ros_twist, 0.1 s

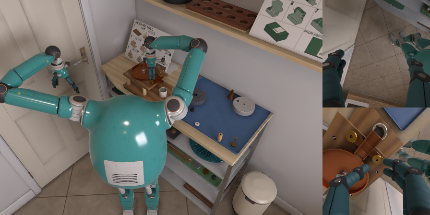R 434 -95 189, 0 0 -100, -99 -10 0, 29, tips 0 -23 146, 12 22 147, -12 22 147. L 251 378 240, 0 -1 -100, -35 -94 1, 126, tips 0 75 145, 12 -74 147, -12 -74 147. Base. Camera -797 -186 1198, 69 2 -73, 2 -100 0

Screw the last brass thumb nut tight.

right_twist: {linear: {x: -0.001, y: 0.006, z: -0.007}, angular: {x: 0.02, y: -0.01, z: 1.81}}
right_gripper: {position: 0.029}
right_thumb: {thumb_x: 0.000, thumb_y: 0.000, thumb_z: 0.000}
right_index: {index_x: 0.000, index_y: 0.000, index_z: 0.000}
right_middle: {middle_x: 0.000, middle_y: 0.000, middle_z: 0.000}
left_twist: {linear: {x: 0.000, y: 0.000, z: 0.000}, angular: {x: 0.00, y: 0.00, z: 0.00}}
left_gripper: {position: 0.126}
left_thumb: {thumb_x: 0.000, thumb_y: 0.000, thumb_z: 0.000}
left_index: {index_x: 0.000, index_y: 0.000, index_z: 0.000}
left_middle: {middle_x: 0.000, middle_y: 0.000, middle_z: 0.000}
cmd_vel: {linear: {x: 0.000, y: 0.000}, angular: {z: 0.00}}
